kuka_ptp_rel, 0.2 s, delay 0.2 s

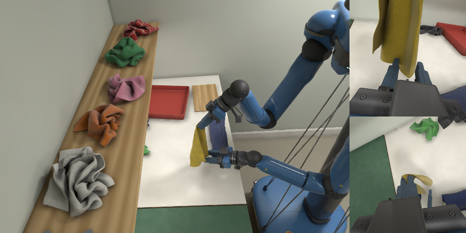R joints -29 31 119 -15 -110 29, 585 6 1084, 66 9 -74, -9 -98 -20, 2. L joints -27 -7 105 -15 -25 16, 561 -1 865, 90 -33 -27, -35 -94 0, 36. Torso joints 619. Base. Camera 630 775 1855, 6 -73 -68, -100 -1 -8

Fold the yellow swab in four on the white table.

R: GRIP(0.0)
L: GRIP(13.7)
